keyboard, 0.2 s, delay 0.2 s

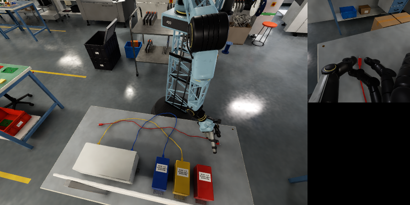R 422 839 368, 64 65 -42, -55 0 -83, 20, tips 0 -17 176, 30 127 155, 0 26 178, -30 -19 160. Base. Camera 1712, -1 78 63, 100 2 0

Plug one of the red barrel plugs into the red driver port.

> d1 f7 s1 x1 ring 0 -1 -3
